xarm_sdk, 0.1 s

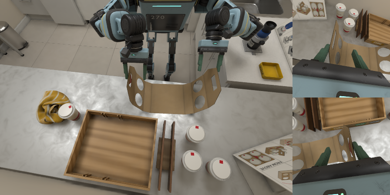R 675 -144 221, 47 -2 -88, -2 -100 1, 70. L 620 188 218, 75 -2 -66, -2 -100 0, 71. Base. Camera 1021 -59 726, -43 -6 -90, -6 100 -4
right.set_servo_cartesian([674.6, -144.5, 221.5, 179.4, -27.7, -0.7])
right.set_gripper_position(541)
left.set_servo_cartesian([620.3, 188.1, 217.6, 179.8, -48.4, -1.1])
left.set_gripper_position(547)
base.move(0.0, 0.0, 0.0)

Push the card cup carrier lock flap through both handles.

right.set_servo_cartesian([674.1, -111.4, 225.4, 179.1, -28.2, -0.6])
right.set_gripper_position(371)
left.set_servo_cartesian([616.7, 156.5, 220.3, 180.1, -49.7, -1.4])
left.set_gripper_position(377)
base.move(-0.1, 0.0, 0.0)
